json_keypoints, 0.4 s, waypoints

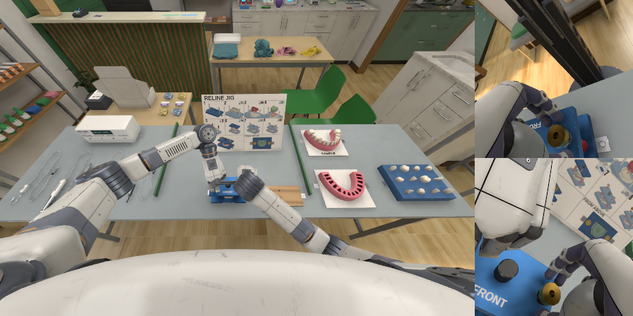R 430 -20 98, 0 -1 -100, 100 -2 0, 36, tips 15 22 124, 24 72 126, 7 72 125, -10 41 61, -22 41 54. L 429 104 98, 0 0 -100, 95 31 0, 37, tips 16 -22 125, 24 -73 126, 6 -74 125, -10 -41 60, -22 -40 54. Base. Head 0 54. Camera 123 1 712, 58 0 -81, 0 -100 0
{"right": {"points": [430.1, -19.8, 217.5, 401.9, -19.8, 97.6, 457.3, -21.1, 97.4], "thumb": [14.9, 21.7, 124.1], "index": [24.3, 72.4, 125.7], "middle": [6.6, 71.9, 125.2], "ring": [-10.2, 40.6, 61.3], "little": [-22.1, 40.8, 54.4]}, "left": {"points": [429.8, 103.5, 218.3, 456.5, 112.8, 98.3, 402.3, 95.2, 98.4], "thumb": [16.1, -21.7, 124.5], "index": [23.6, -72.9, 125.9], "middle": [5.9, -74.3, 125.3], "ring": [-9.9, -41.3, 60.1], "little": [-21.8, -40.3, 54.4]}, "base": [0.0, 0.0, 0.000], "head": [0.002, 0.949]}

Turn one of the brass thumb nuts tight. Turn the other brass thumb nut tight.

{"right": {"points": [430.6, -20.8, 218.1, 409.8, -41.0, 98.3, 449.7, -1.8, 97.8], "thumb": [15.1, 21.7, 124.2], "middle": [6.6, 72.7, 125.1], "ring": [-10.2, 40.6, 63.3], "little": [-21.1, 38.3, 58.3]}, "left": {"points": [428.5, 104.4, 218.2, 441.1, 129.1, 98.2, 416.7, 79.3, 98.2], "thumb": [15.9, -21.6, 124.5], "index": [24.0, -72.0, 126.0], "middle": [5.9, -72.0, 125.5], "ring": [-9.9, -41.3, 64.1], "little": [-20.6, -38.7, 59.1]}, "base": [0.0, -0.2, 0.000]}
